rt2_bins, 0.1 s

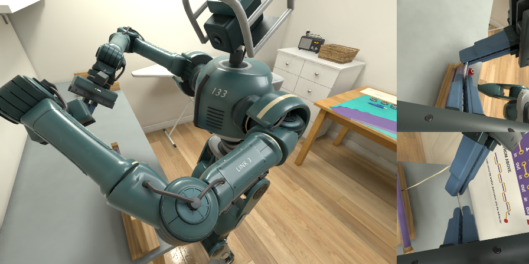R 486 -82 379, 61 37 -70, 75 0 66, 3. L 486 -36 380, -16 -62 -77, -97 -5 23, 3. Base. Camera 413 451 685, -40 -69 -60, -87 48 3

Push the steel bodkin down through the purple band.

0 128 128 128 128 128 127 217 128 128 128 128 128 128 254 128 128 128
